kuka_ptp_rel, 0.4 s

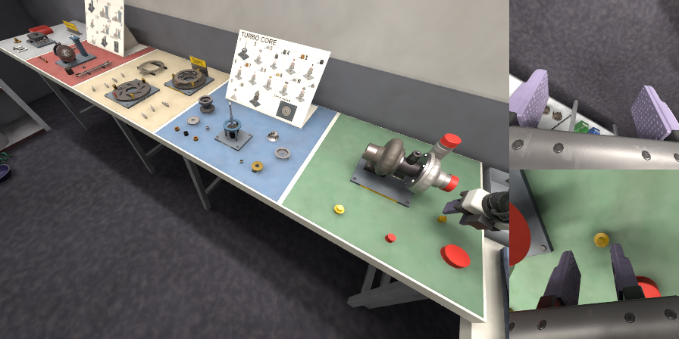R joints 106 82 -120 97 -99 58 -123, 489 -564 75, 34 -6 -94, -60 -78 -17, 36. L joints 1 117 17 110 121 -96 26, 367 450 368, 0 0 -100, 0 -100 0, 94. Torso joints 333. Base. Head 0 52. Camera 235 0 595, 62 0 -79, 0 -100 0

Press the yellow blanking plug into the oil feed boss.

R: PTP_REL {A1 -1.27, A2 -1.37, A3 -0.83, A4 2.38, A5 -11.85, A6 1.59, A7 3.96}
